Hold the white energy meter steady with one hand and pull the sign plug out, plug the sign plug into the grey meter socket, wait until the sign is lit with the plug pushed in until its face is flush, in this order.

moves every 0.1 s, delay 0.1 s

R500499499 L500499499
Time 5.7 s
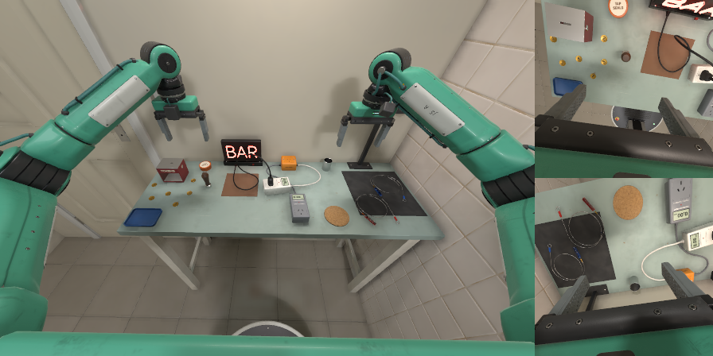C544 R572580371500600500400500501110e628563306 L436576375500600500600500498110e379560314

R497500499500502501500e499498501 L504500499500502500500
R492502500500506504491e500493501 L511501499500506500494e505494503
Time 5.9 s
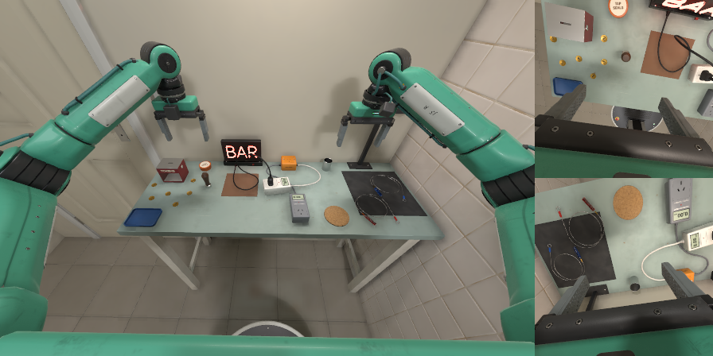C544 R571580371499600499400499502110e628562306 L437576375500600499600500496110e379560314

R485506502499511507500e500492501 L522502500500511500500e508486507
R477509504497516511473e498492502 L532503500500517500488e514481509
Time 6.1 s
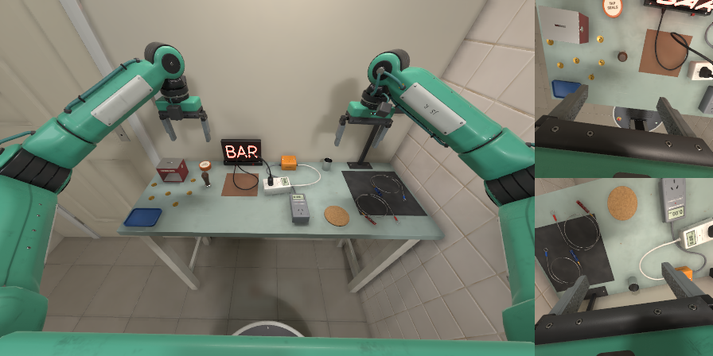C544 R569581372494600499401495510101e629560306 L441576375500600499599500489104e380557315

R471511505496520514500e495500504 L540504501501521500500e518477511
R467511506494522515479e492509506 L544505502501523500486e522473512
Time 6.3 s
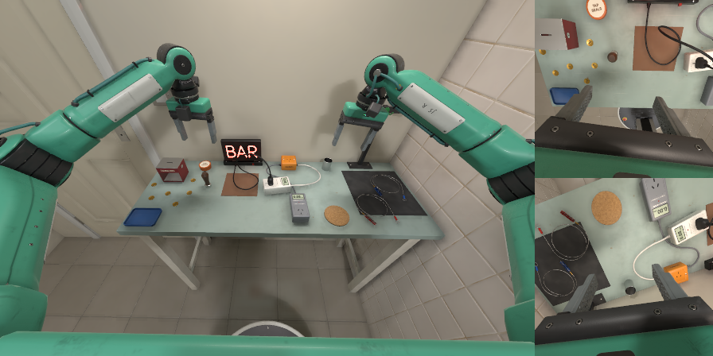C544 R562583373484599497404486525083e628560306 L450578376500600500596500473092e384552317

R466512506493523515500 L546505502500524500500e526479513
R466513506492523515478 L546506502500524500485e533492517
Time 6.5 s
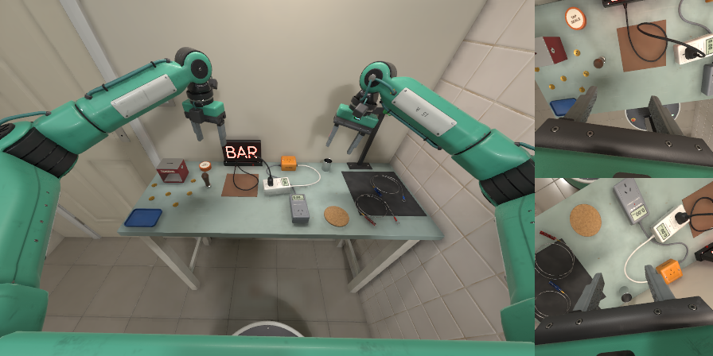C544 R555586375473596496412477542062e626563308 L460579376500600500590500456078e389547320

R466512506490522515500 L546505502500525499500e536500518
R466512506489522515482 L547505501500525499489e536502516
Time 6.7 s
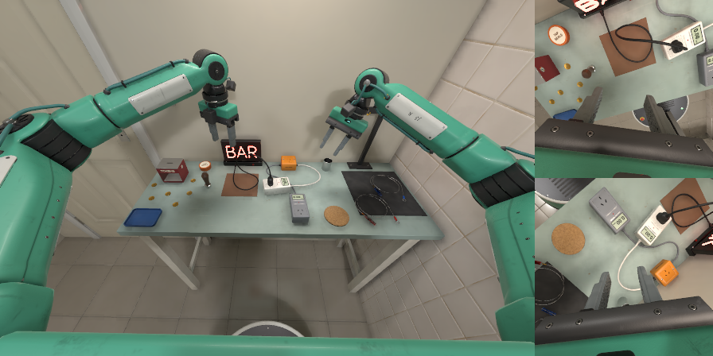C544 R548589376462592494423472558040e624566309 L470580377500600499580500440063e396547323

R466513505488521515500 L547506501501525500500
R468514504487520515492 L546506501501524500494
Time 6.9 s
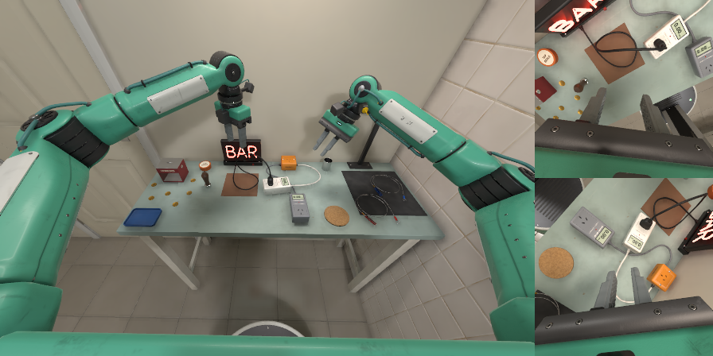C544 R540592378451587493437470572023e622571310 L480582377500600500568500426052e404547326

R469516504485520514500 L546507501500524500500
R470518504484519514500 L545510501500524500500
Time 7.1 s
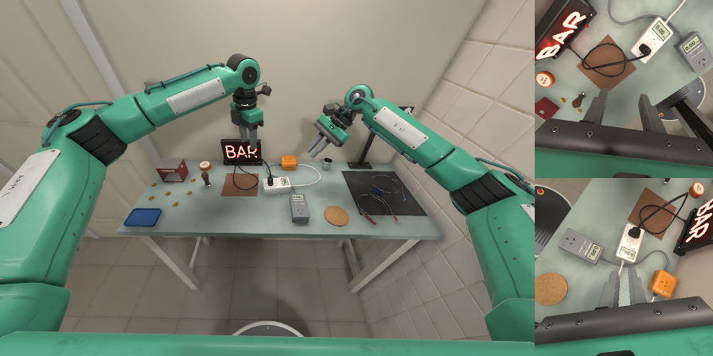C544 R534596379441580491451473583014e620575310 L490583378500600499553500415046e413548329

R473520503483518514500 L541518501501525500500e536506508
R475522501482517514500 L535526501501525500500
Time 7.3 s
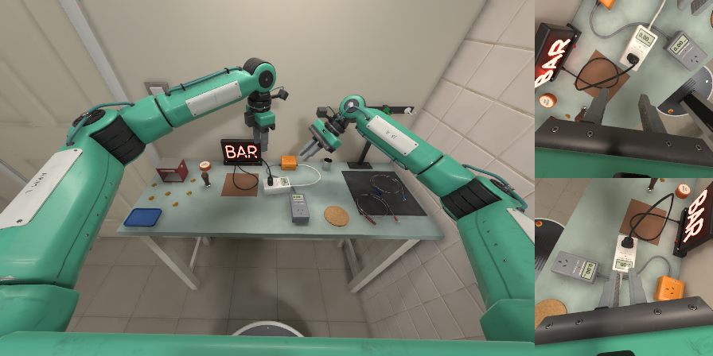C544 R528600380432572490466481592014e618581310 L499587378500600499536500407046e421549331

R477524500483515513500 L525533500501520500500
R480526500485512511500 L514537499501514499500
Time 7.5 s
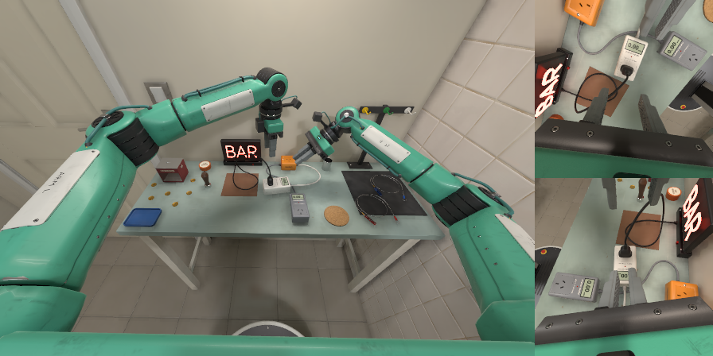C544 R523605380424564489478491597014e616587309 L505594379499600500521500402046e425552332

R483524499489508507500 L505533499500508499500
R488520498495504503500 L500524499500503500500
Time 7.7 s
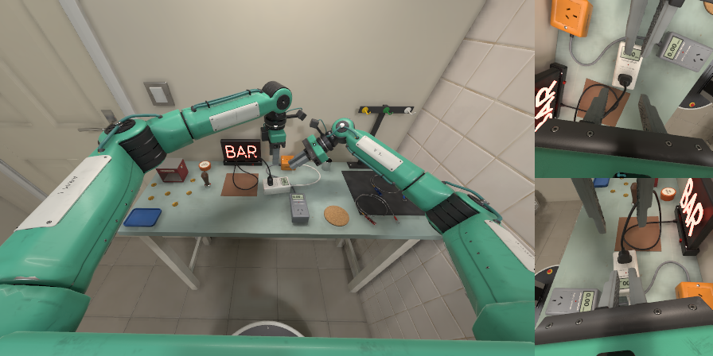C544 R519611380419558488485499599014e615592308 L507602379500600500514500401046e426556332

R494513498 L499513498
hold
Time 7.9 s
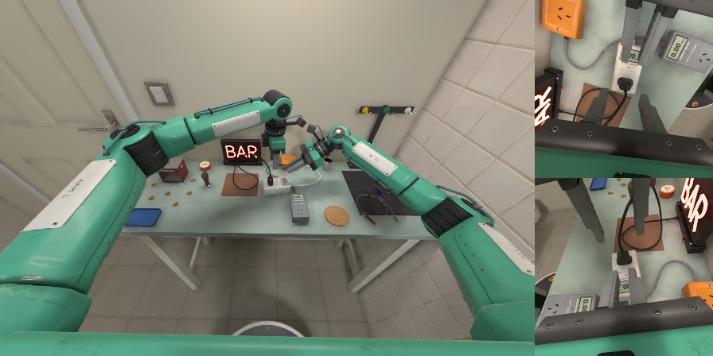C544 R518614380419557489486500599014e614593308 L507605378500600500514500401046e427558332

R499500499
R499499499500500500500
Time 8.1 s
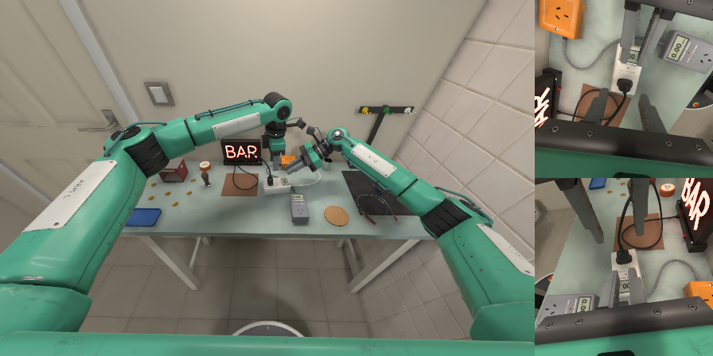C544 R518615380419557489486500599014e614594308 L507605378500600500514500401046e426558332

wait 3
R498498498 L498498498
hold
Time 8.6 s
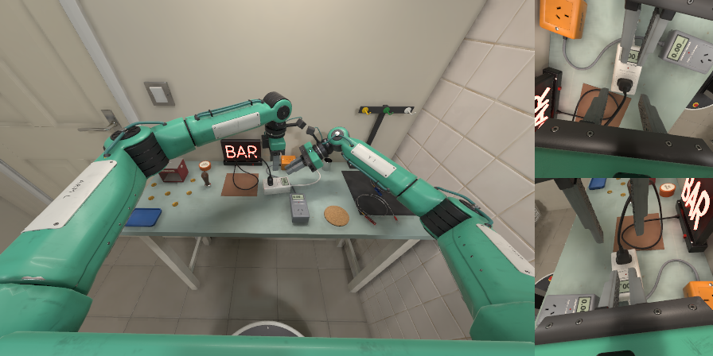C544 R518615380419557489486500599014e614594308 L507605378500600500514500401046e426558332

R499498498
hold
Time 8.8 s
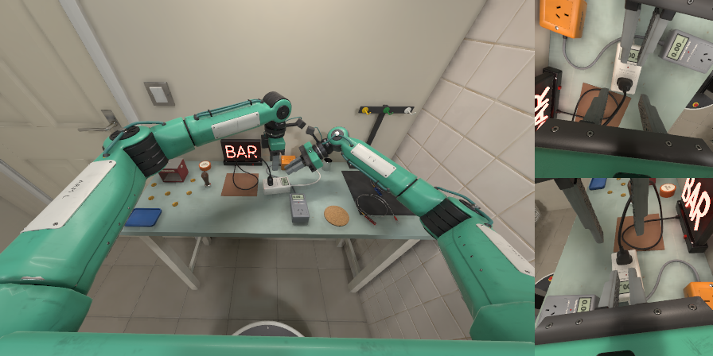C544 R517614380419557489486500599014e614594308 L507605378500600500514500401046e426558332

hold
R495505498 L499503498
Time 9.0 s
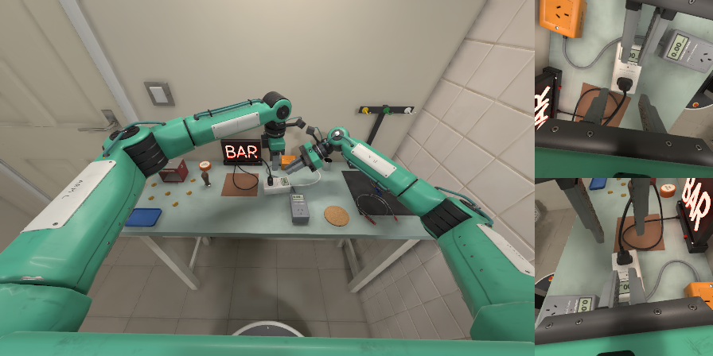C544 R517614380419557489486500599014e614594308 L507605378500600500514500401046e426558332

R489513498 L498508497500501499500
R485521497500501500500 L497516497
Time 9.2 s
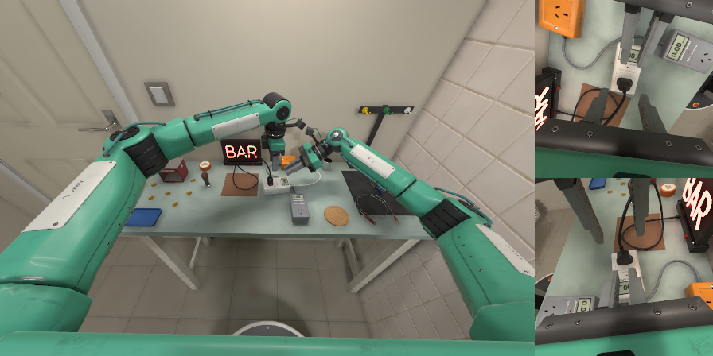C544 R515617379419557489486500599014e613595308 L507607378500600500513500401046e425559332

R484523497 L497521497e497509499
R488521497 L497525496
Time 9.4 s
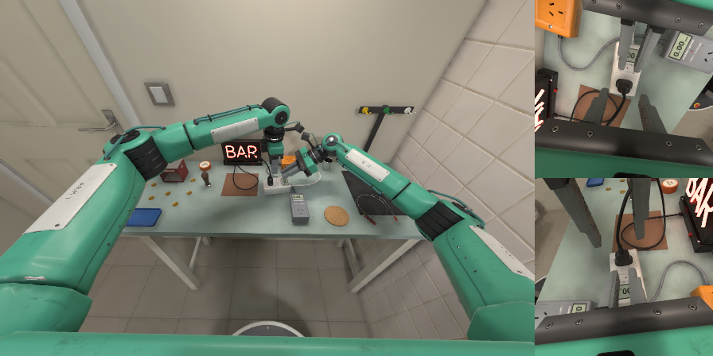C544 R512622379419557489487500599014e611597308 L506612378500600500513500401046e425561332

R492516497 L496526497500501500500
R496511498 L495525498
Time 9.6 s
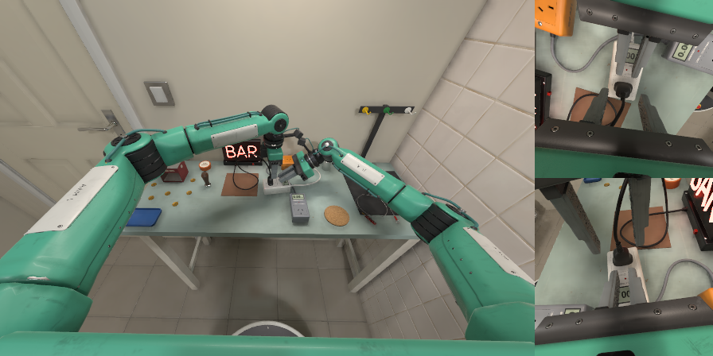C544 R510626378419557489487500599014e610599308 L506617377500600500513500401046e424564332

R498509499 L495522498
R499510499500500499500 L496516498
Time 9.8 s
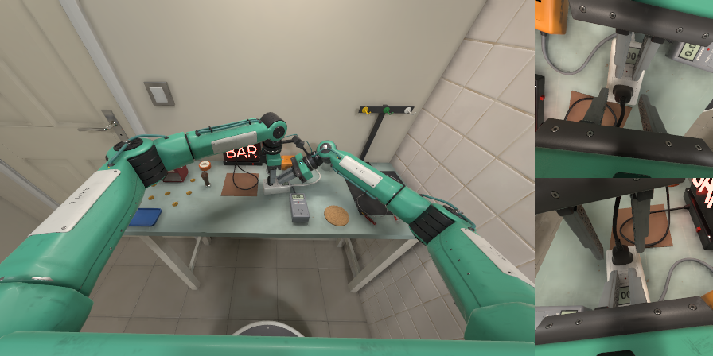C544 R510627379418557490487500599014e610600308 L505622377500600500512500401046e423567332

R500513499 L497510499
R500516499 L499505500
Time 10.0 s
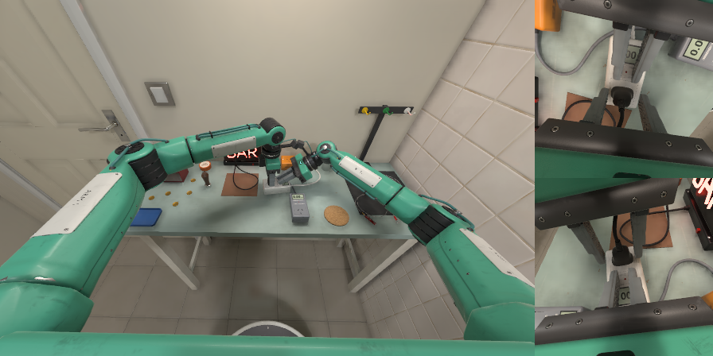C544 R510627379418556490487499599014e609600309 L504625377500600500512500401046e423568332

R501517499
R501518499 L500501501
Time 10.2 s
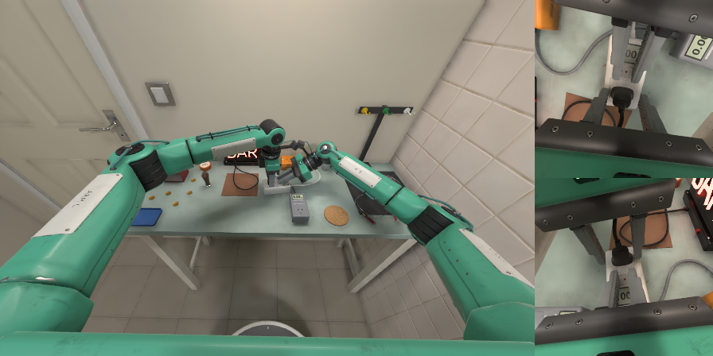C543 R510627380417555490487499599014e609601309 L504625378500600500512500401046e423569332

hold
R500518498
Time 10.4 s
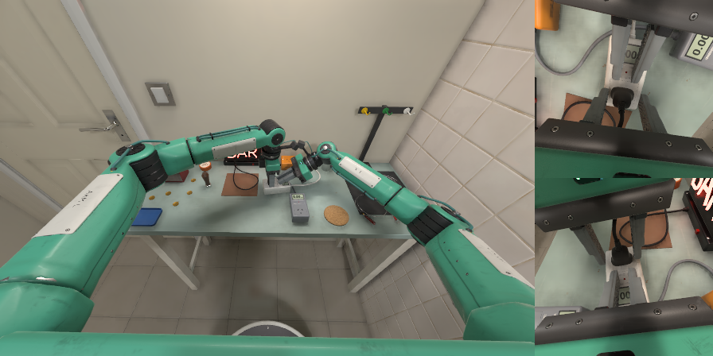C543 R510627380417555490487499599014e609601309 L504625378500600500512500401046e423569332

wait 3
L500500501
hold
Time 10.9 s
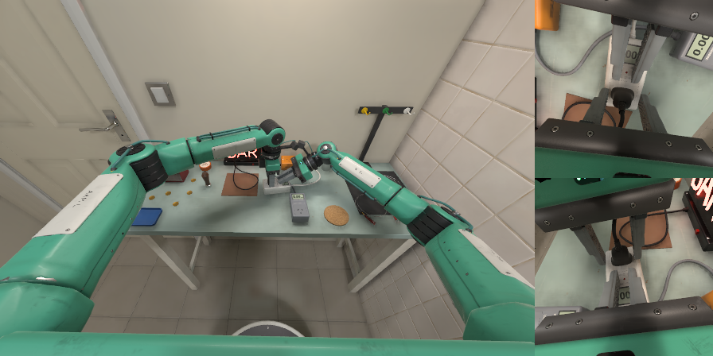C543 R510627380417555490487499599014e609601309 L504625378500600500512500401046e423569332

L500501501
hold
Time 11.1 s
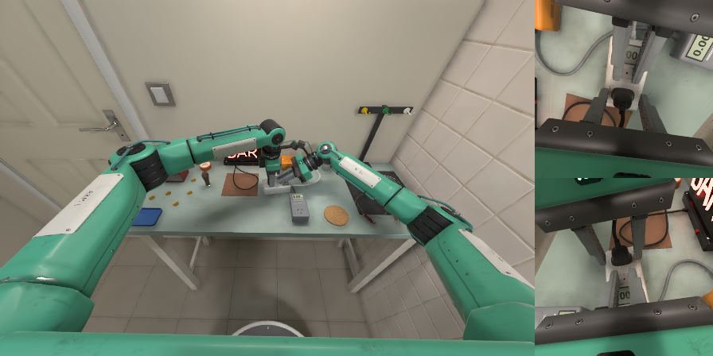C543 R510627380417555490487499599014e609601309 L504625378500600500512500401046e423569332

hold
hold
L499500500500500500460
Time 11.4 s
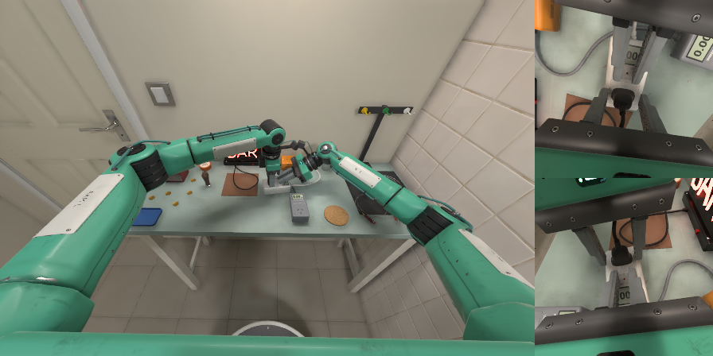C543 R510627380417555490487499599014e609601309 L505626378500600500512500401046e423569332

L499500500500500500460
L500500501500500500460
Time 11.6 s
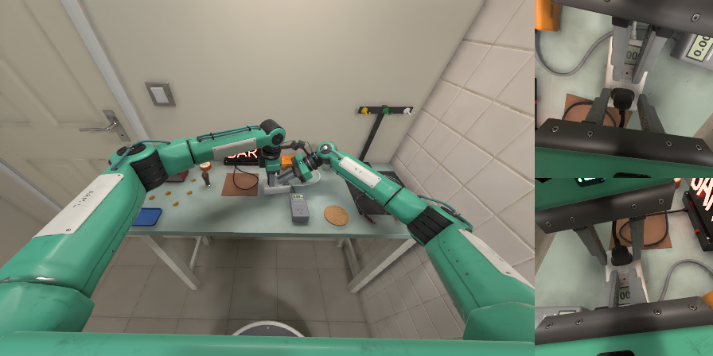C543 R510627380417555490487499599014e609601309 L504626378500600500512500401029e423569332

L500500500500500500490
L500500500500500499490
